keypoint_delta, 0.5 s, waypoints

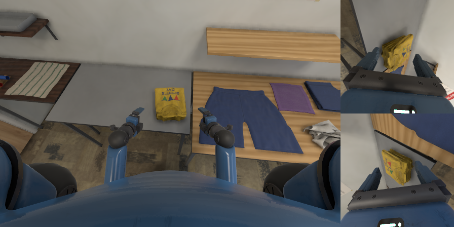R 175 646 346, -19 62 76, 15 79 -60, 94. L -166 645 345, 19 61 77, 15 -79 59, 94. Base. Head 0 60. Camera 821, 0 87 50, 100 0 0

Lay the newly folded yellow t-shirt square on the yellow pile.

done
